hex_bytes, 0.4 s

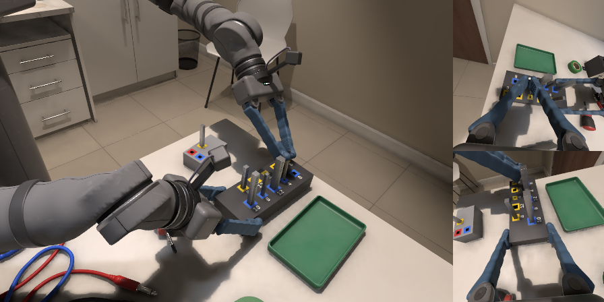R 47 439 363, 57 64 51, 66 0 -75, 80. L 141 380 454, 41 64 -65, -74 -19 -65, 2. Camera 465, 5 64 77, 100 -7 0

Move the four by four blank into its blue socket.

8008008008008008006F07DF7E48117A588A7BBFFF
